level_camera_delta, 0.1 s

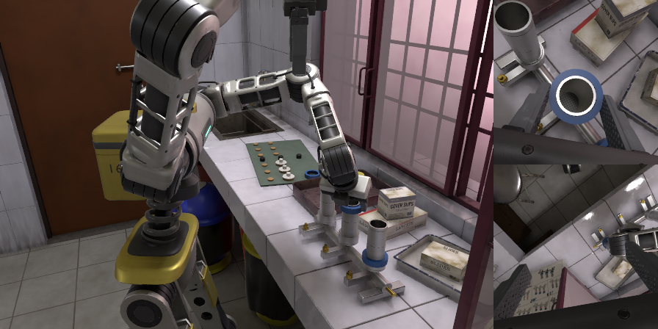R 81 110 689, 0 100 0, 6 0 100, 110. L 248 508 898, 31 80 52, 86 0 -51, 58. Base. Camera 1506, -1 40 92, 100 4 0

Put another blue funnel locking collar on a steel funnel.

R500500500 L500501500500500500490 B500500500
